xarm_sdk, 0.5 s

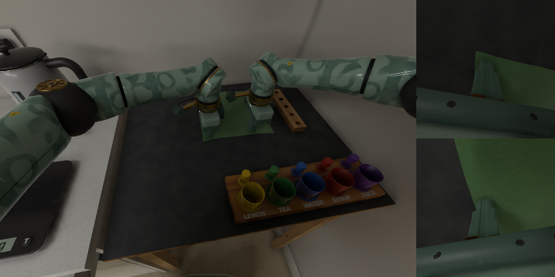R 573 -150 893, 2 -1 -100, 98 17 2, 0. L 545 0 893, 1 0 -100, 99 17 1, 0. Base. Head 0 50. Camera 157 0 1334, 64 0 -77, 0 -100 0
right.set_servo_cartesian([572.9, -150.0, 893.4, 179.0, 1.0, 99.9])
right.set_gripper_position(0)
left.set_servo_cartesian([545.4, 0.4, 893.3, 179.2, 0.1, 99.8])
left.set_gripper_position(0)
base.move(0.0, 0.0, 0.0)
head.move(0.1, 50.0)

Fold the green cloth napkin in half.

right.set_servo_cartesian([540.6, -139.4, 890.8, 179.5, 1.0, 99.9])
right.set_gripper_position(2)
left.set_servo_cartesian([513.6, 10.9, 890.7, 179.7, -0.1, 99.8])
base.move(0.2, 0.0, 0.0)
head.move(0.2, 50.1)
